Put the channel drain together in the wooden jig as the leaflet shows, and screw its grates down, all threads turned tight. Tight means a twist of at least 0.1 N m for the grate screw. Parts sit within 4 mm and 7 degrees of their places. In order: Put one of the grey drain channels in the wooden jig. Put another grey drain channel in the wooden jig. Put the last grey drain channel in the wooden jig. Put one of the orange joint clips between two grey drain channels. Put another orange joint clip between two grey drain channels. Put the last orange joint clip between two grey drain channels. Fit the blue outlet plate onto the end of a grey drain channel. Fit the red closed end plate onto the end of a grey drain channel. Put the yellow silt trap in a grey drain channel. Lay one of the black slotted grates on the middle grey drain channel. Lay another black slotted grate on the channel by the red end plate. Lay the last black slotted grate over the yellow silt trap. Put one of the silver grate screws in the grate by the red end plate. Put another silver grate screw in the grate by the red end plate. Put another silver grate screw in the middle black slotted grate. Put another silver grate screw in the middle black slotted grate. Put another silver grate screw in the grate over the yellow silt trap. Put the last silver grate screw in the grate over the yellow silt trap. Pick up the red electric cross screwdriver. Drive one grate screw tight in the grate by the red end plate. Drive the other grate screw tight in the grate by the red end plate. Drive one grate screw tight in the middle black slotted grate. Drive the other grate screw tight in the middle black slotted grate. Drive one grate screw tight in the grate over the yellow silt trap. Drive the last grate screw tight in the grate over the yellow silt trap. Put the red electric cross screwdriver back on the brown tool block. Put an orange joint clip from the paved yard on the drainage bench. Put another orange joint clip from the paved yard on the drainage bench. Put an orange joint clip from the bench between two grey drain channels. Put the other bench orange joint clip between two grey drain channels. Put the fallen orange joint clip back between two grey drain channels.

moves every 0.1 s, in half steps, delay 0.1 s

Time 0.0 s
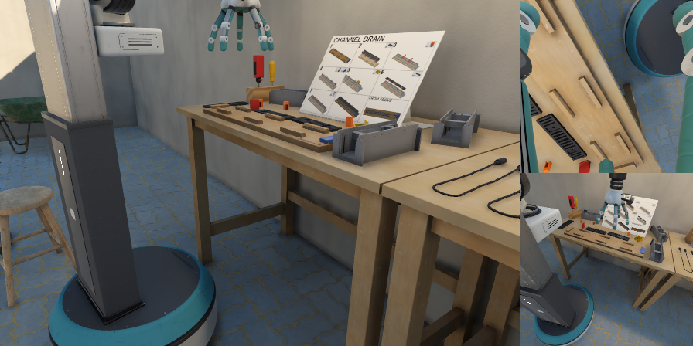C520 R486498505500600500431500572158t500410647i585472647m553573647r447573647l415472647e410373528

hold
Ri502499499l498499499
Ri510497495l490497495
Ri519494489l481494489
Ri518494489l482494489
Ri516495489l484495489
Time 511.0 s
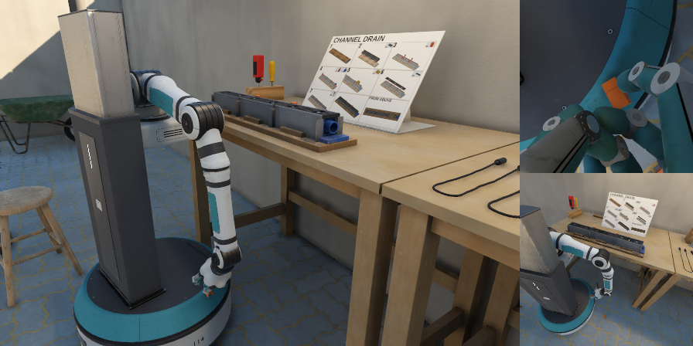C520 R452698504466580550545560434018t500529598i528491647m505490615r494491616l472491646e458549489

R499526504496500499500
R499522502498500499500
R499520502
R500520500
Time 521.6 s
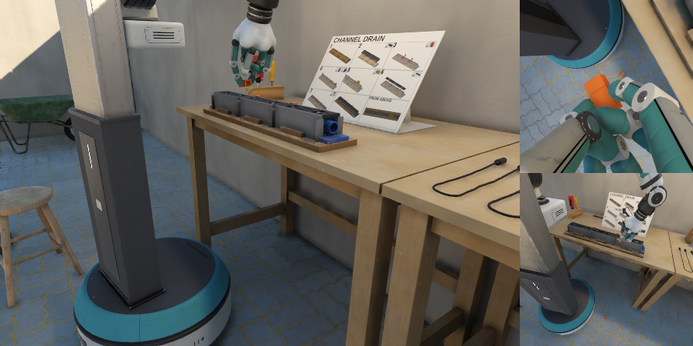C520 R493515487478593531553538424018t500529597i516495650m505490615r494491616l484495650e447388517

R536476602505502503500
R533492605505504505500
R530504608507504504500
R526514609507502504500
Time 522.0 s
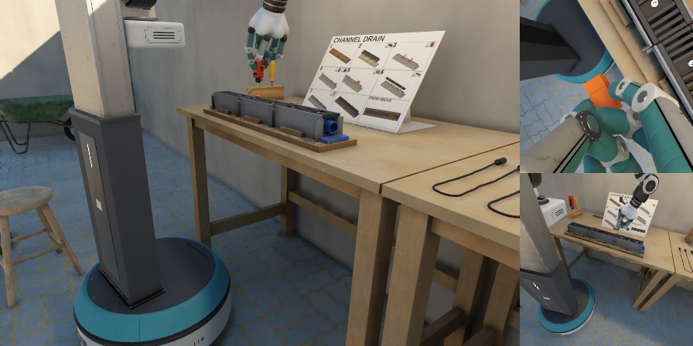C520 R501511509476591534550542425018t500529598i516495650m505490615r494491616l484495650e450386527

R526518609507502504500
R526518609507504502500
R526518609507504502500
R523518608507504504500
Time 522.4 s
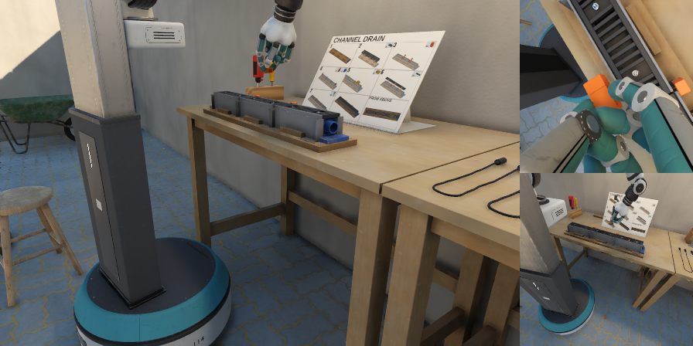C520 R507514533474588539548547426018t500529597i516495650m505490615r494491616l484495650e456387535

R525520607507504504500
R528520609507502504500
R526518609507502504500
R525518607507504504500
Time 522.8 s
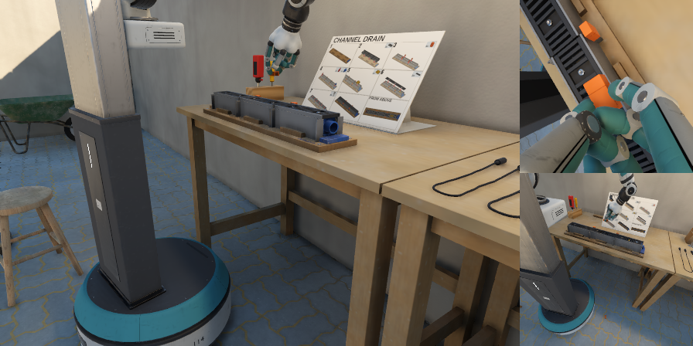C520 R513518557471585544545552427018t500529597i516495650m505490615r494491616l484495650e462392544

R525522607507504502500
R527526605507504502500
R524540593507502502500
R518556580507502502500
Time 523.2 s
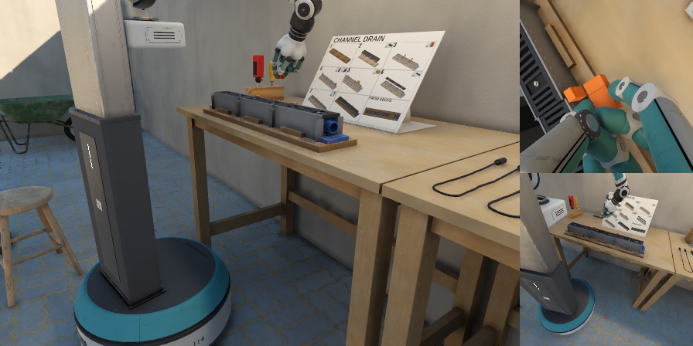C520 R519523580470582548541557429018t500529598i516495650m505490615r494491616l484495650e469399553

R515570558505502503500
R510580539
R505582521
R502580510
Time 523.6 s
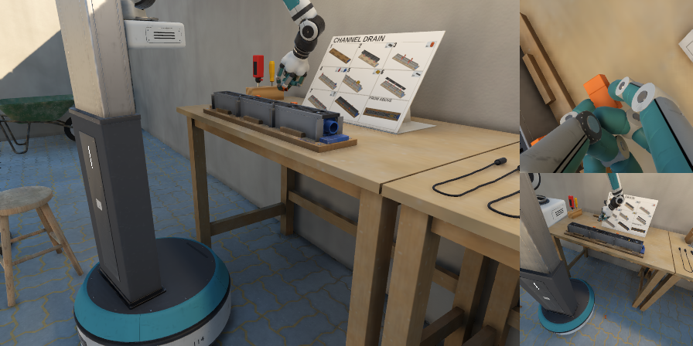C520 R522539591468580551540560430018t500529597i516495650m505490615r494491616l484495650e478412557

R499568502
R498552500
R500528502
hold
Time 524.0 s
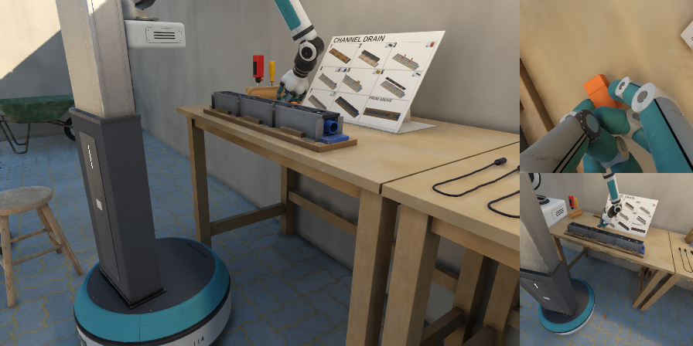C520 R522553591468580551540560430018t500529598i516495650m505490615r494491616l484495650e482420558

hold
hold
R499508502500502500500
R499516502
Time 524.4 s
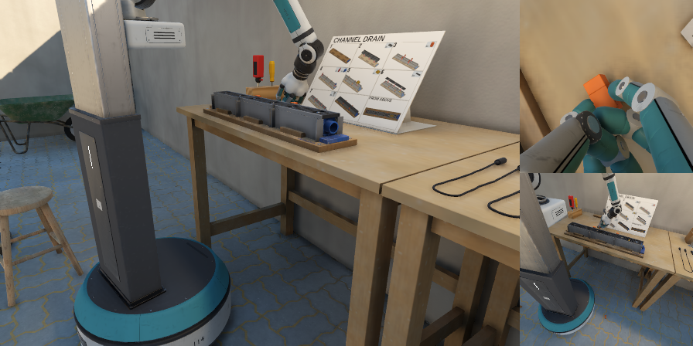C520 R522554592469580551539560430018t500529597i516495650m505490615r494491616l484495650e482420558

R500520502
R500520502
R499520502
R499518502
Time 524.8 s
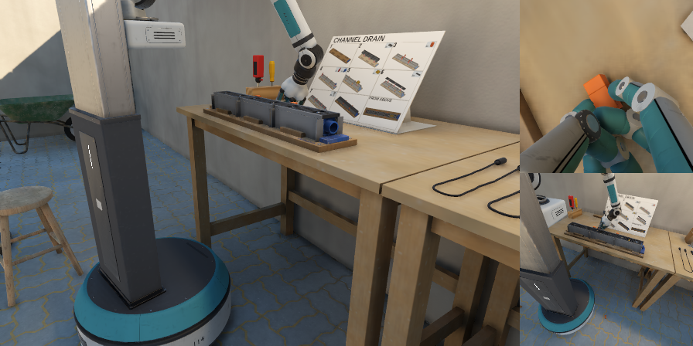C520 R522558592469580551539560430018t500529598i516495650m505490615r494491616l484495650e483424557

R499510502
hold
hold
Ri505498500l495498500
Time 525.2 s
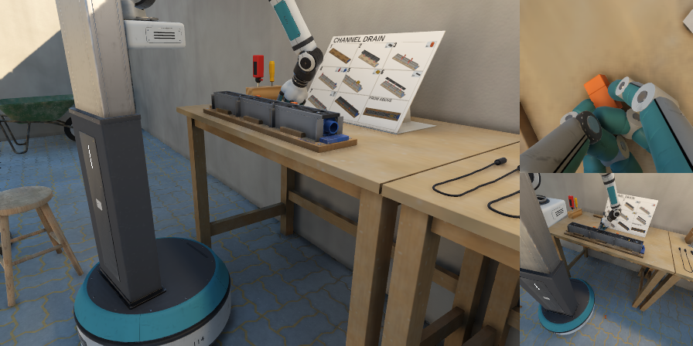C520 R522559592469580551539560430018t500529597i516495650m505490615r494491616l484495650e483425558

hold
Ri505498500l495498500
Rt500499502i505498500l495498500
Rt500499503i505498500l495498500
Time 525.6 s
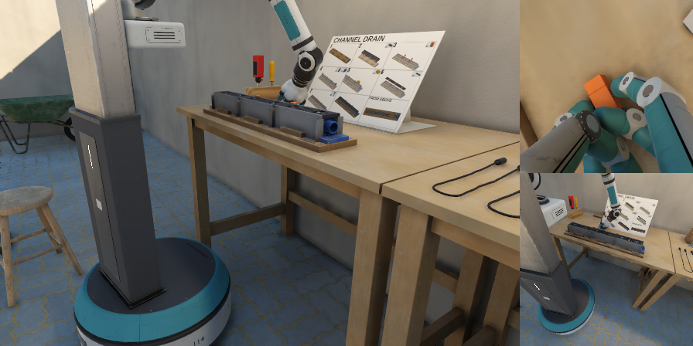C520 R522559592469580551539560430018t500529598i521493650m505490615r494491616l479493650e483425558

Ri505498500l495498500
Rt500499502i505498499l495498499
Ri505498500l495498500
Ri505499499l495499499
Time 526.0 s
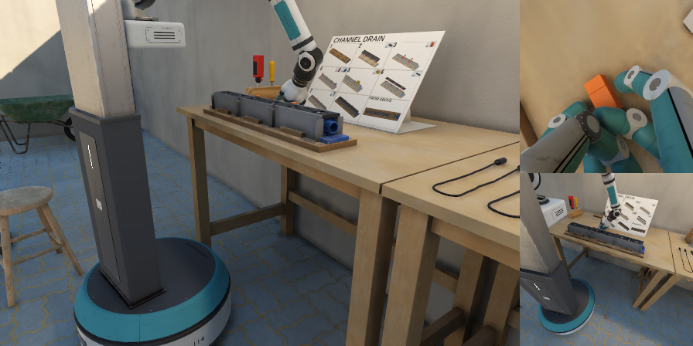C520 R522559592469580551539560430018t500529598i526491649m505490615r494491616l473491649e483425558

Rt500499502i503500499l497499499
Rl499500498
Ri499500498l501501498
R500498502i498500498l502501498
R500482502
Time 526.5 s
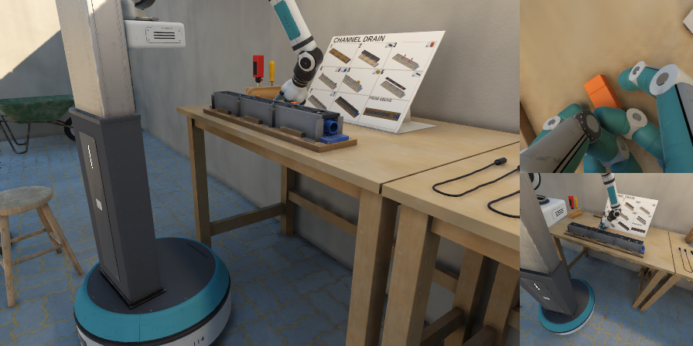C520 R522559592469580551539560430018t500529598i528491648m505490615r494491616l472491647e483425558

R499466502500496498500
R497470503499486488500
R497482505498476478500
R496492507496462470500t500499502
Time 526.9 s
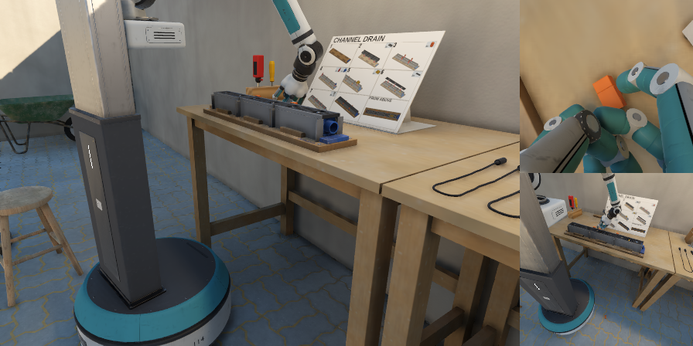C520 R522553592471582549548557433018t500529597i527491647m505490615r494491616l473491646e481418559

R496498509493448463500
R495500512492440459500
R494500510490438459500
R494500508486436462500
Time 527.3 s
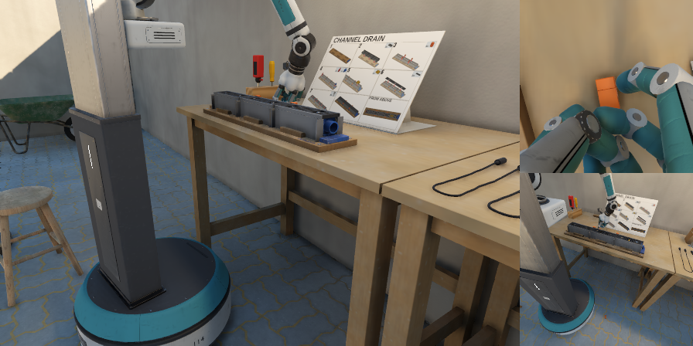C520 R521553593479592534584535458018t500529597i527491647m505490615r494491616l473491646e476411565

R494500510485434467500
R495500512484432469500
R494500510480432472500
R496500509479432476500
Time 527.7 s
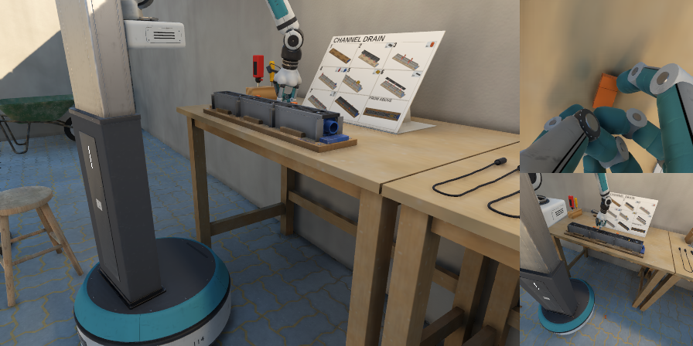C520 R521553594491598515600508504018t500529598i527491647m505490615r494491616l473491646e471405573

R494502510477432481500
R494502510475432484500
R495502512474432486500
R496502509470432489500t500499502
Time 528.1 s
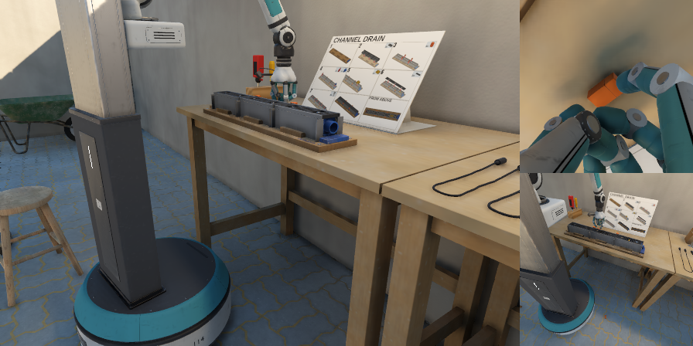C520 R520553595502600496584500554018t500529597i527491647m505490615r494491616l473491646e468404581

R494502510467432494500
R494502510466432496500t500499503
R496502509465432499500
R494502510462434504500
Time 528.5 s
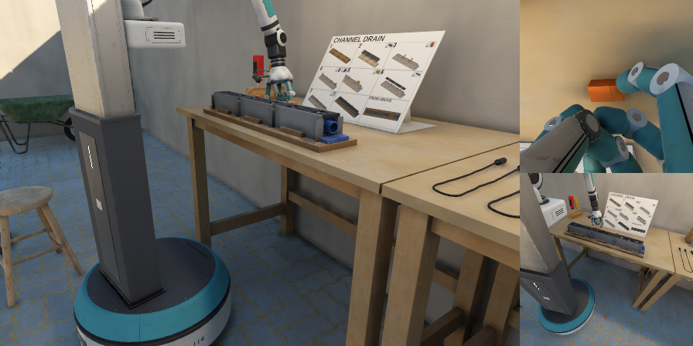C520 R519553596514596476546515587018t500529598i527491647m505490615r494491616l473491646e465405589

R494502510460436506500
R494504510459438508500
R496502509458440513500
R496502509456444515500
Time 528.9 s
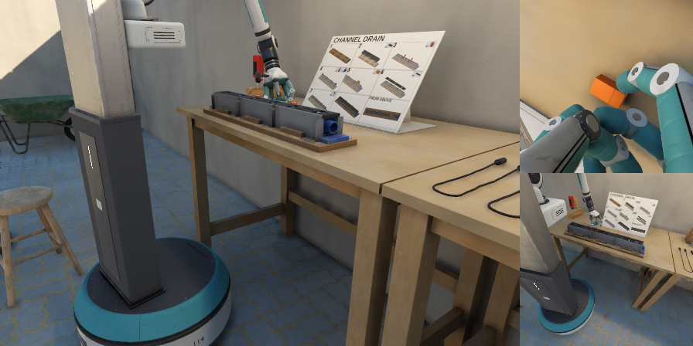C520 R518554597525587458499544590018t500529598i527491647m505490615r494491616l473491646e463410598

R496504509458450515500t500499501
R496504507468462512500
R497502505478474510500t500499502
R499500502487488505500
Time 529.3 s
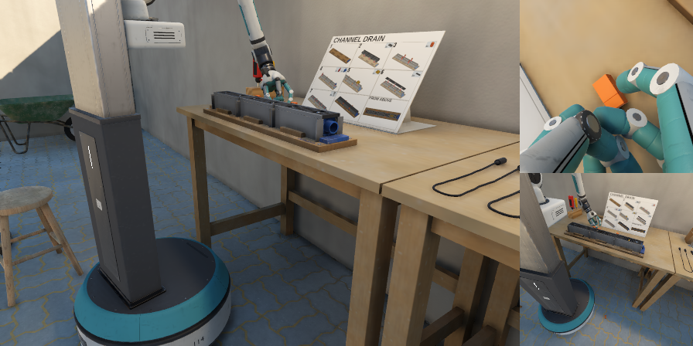C520 R518554598532577445465564569018t500529597i527491647m505490615r494491616l473491646e461415604

hold
R499502502500500500500
hold
hold
R500508502
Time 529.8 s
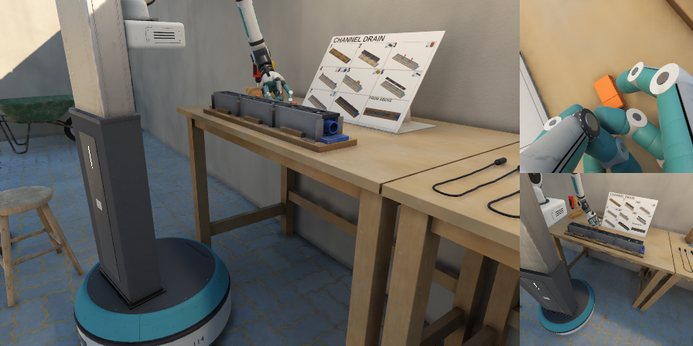C520 R518554598533576443462565565018t500529598i527491647m505490615r494491616l473491646e461416605

R500518502
R500522502500502500500
R499522502t500499502
R499522502
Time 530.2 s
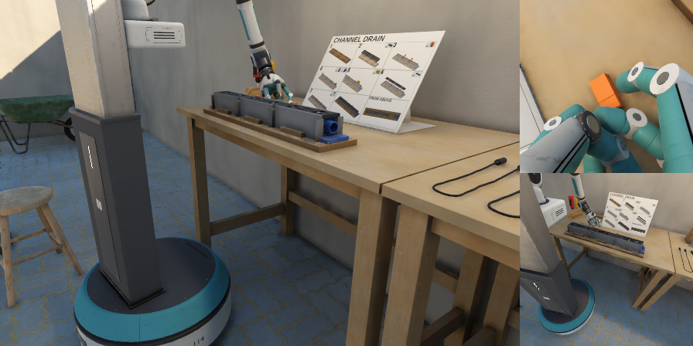C520 R518557598532576443462565566018t500529597i527491647m505490615r494491616l473491646e462420606

R501518504
R501510504500502500500t500499503
R500504502
hold
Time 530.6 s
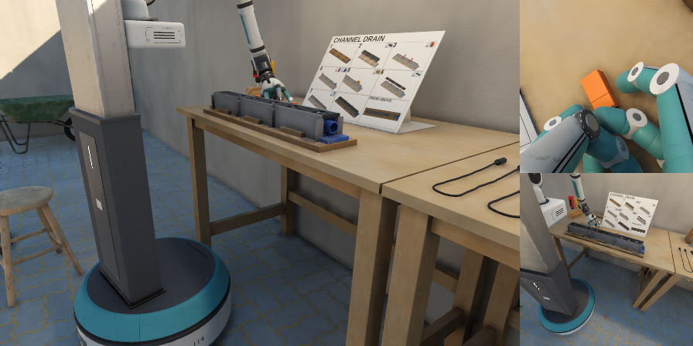C520 R518560599532576443463565566018t500529598i527491647m505490615r494491616l473491646e463422606

hold
R499500502i495502501l505502501
Rt500499502
Rt500499501i495502500l505501500
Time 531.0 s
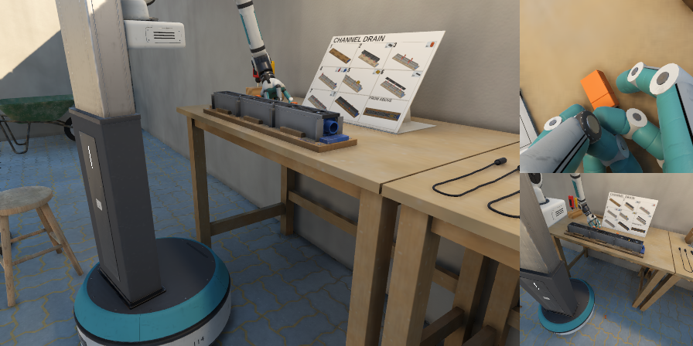C520 R518560598532576443463565566018t500529598i525492647m505490615r494491616l475492647e463422606

Ri495502500l506501500
Rt500499502i495502500l506501500
Ri495502500l505502500
Rt500500503i495502500l505502500
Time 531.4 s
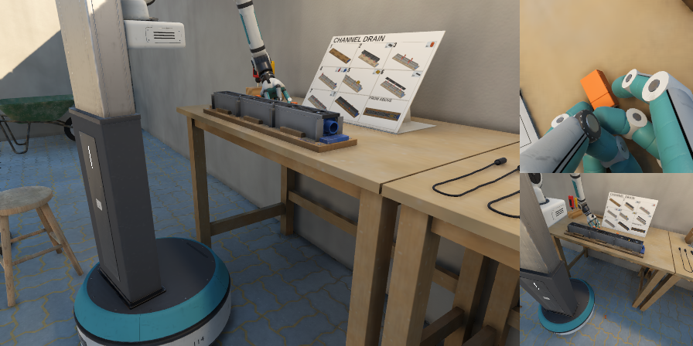C520 R518560598532576443463565566018t500528597i519494648m505490615r494491616l481494648e463422606

Ri495502500l505502500
Ri494501500l505502500
Rl505502500
Ri494501499l506502499
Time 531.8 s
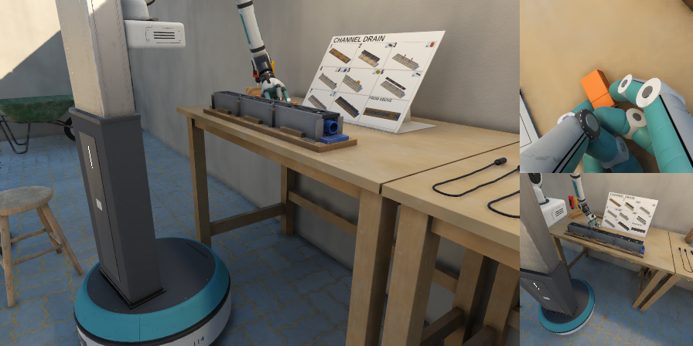C520 R518560598532576443463565566018t500529598i516495649m505490615r494491616l484495649e463422606

Ri492501498l507502498
R500500502t500499501
R500482502l507502497
R498464500t500499502
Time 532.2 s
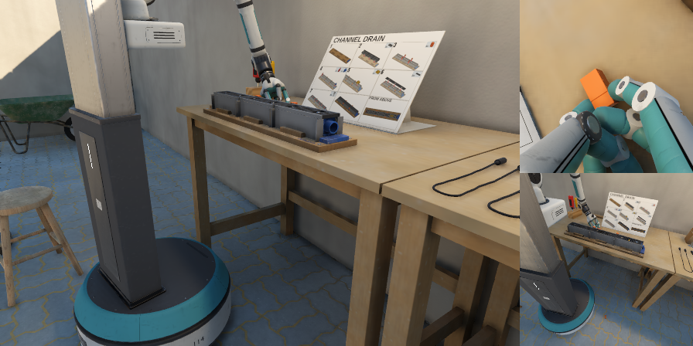C520 R518558599532576443463565566018t500529598i516495650m505490615r494491616l484496650e463420606

R498464500505500503500
R500472500512500505500
R501484498517500510500
R501494498524500514500
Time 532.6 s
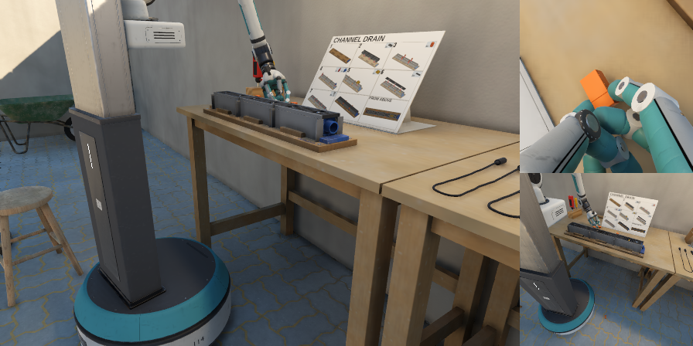C520 R518552598529581450460558571018t500529598i515495650m505490615r494491616l484496650e461412601

R503498497527500516500
R503498497527500516500
R501498498527500516500
R501496498527500516500
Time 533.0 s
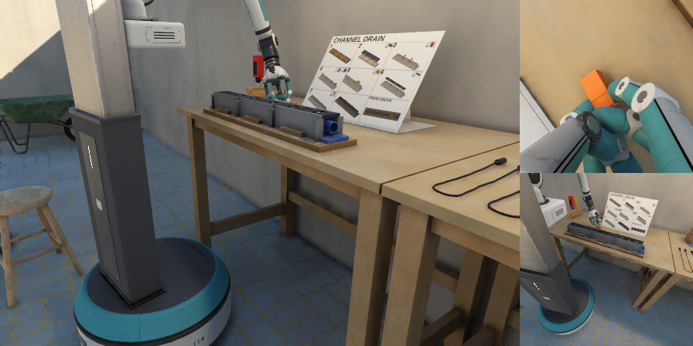C520 R519552598518593468455537581018t500529598i515495650m505490615r494491616l484496650e463406592

R501498498527502516500
R501498498527502516500
R501498498527500516500
R501500498529500515500
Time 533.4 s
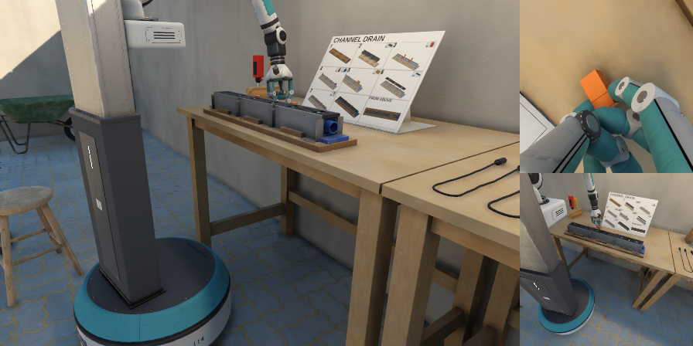C520 R519552597507599487452514587018t500529598i515495650m505490615r494491616l484496650e466403584

R503500497529500515500
R503498497527500516500
R501500498527500518500
R501500498527500518500
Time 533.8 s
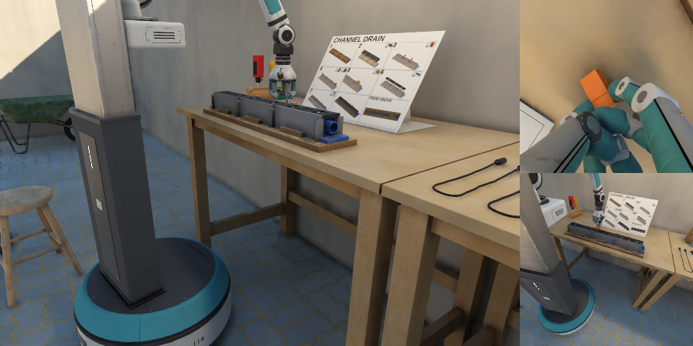C520 R519551597495599509453490588018t500529598i515495650m505490615r494491616l484496650e469403576

R503500497527500516500
R501500498529500515500
R502500500529500515500
R502500500527500516500
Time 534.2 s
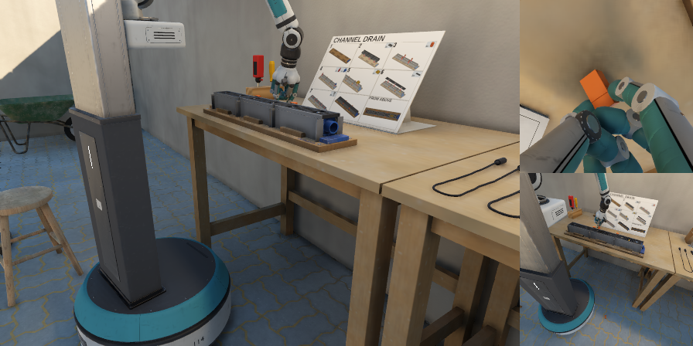C520 R519551596485595527455469584018t500529598i515495650m505490615r494491616l484496650e472406570

R502500500527500516500
R501502498527500516500
R503500497527500516500
R501500498529500515500
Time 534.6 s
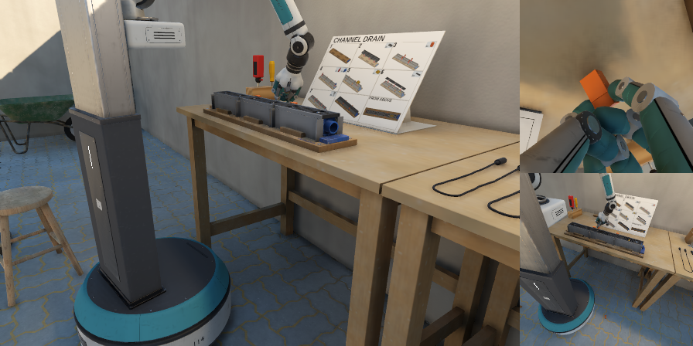C520 R520550596473584548461445574018t500529598i515495650m505490615r494491616l484496650e479414561

R501502498529500515500
R501502498527502516500
R501500498522502513500
R500500498515500509500
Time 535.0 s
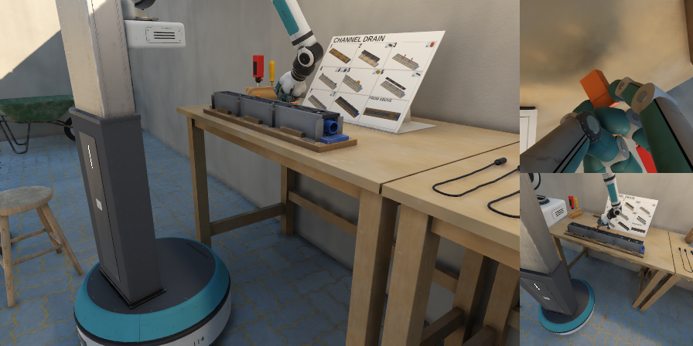C520 R520550595465569564468428561018t500529598i515495650m505490615r494491616l484496650e483423555

R498502500507500504500
R499502502
hold
hold
hold
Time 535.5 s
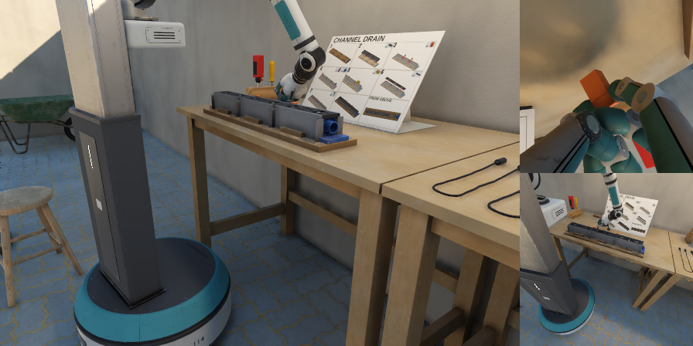C520 R520550595464566566469425559018t500529598i515495650m505490615r494491616l484496650e483425554

hold
R499502504
hold
hold
R499502502
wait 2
R499508502
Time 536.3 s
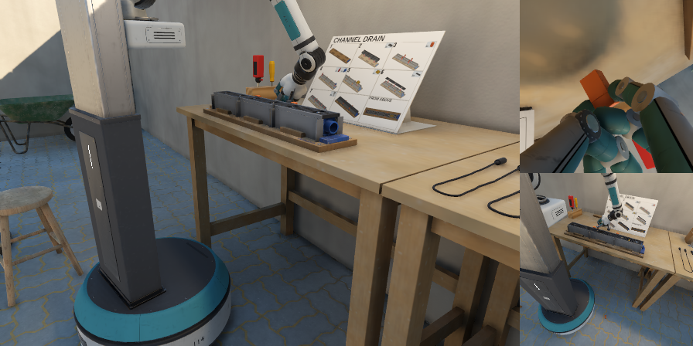C520 R520550596464566566469425559018t500529598i515495650m505490615r494491616l484496650e484425555

R499516502
R500520502
R500516502
R500510502500500500500
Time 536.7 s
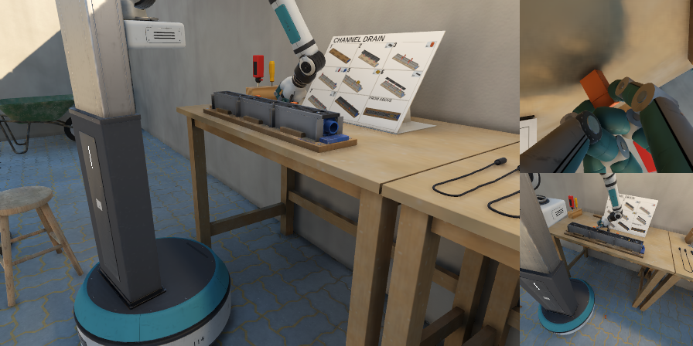C520 R520554596464566566469425558018t500529598i515495650m505490615r494491616l484496650e484428555

hold
hold
hold
Ri505498500l495498500
hold
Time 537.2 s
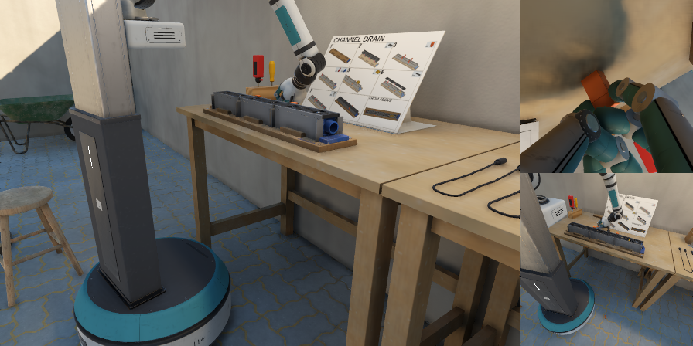C520 R520554595464566566469425558018t500529598i515496650m505490615r494491616l484496650e485429554

Ri505498500l495498500
Rt500499501i505498500l495498500
Ri505498500l495498500
Rt500499502i505498500l495497500
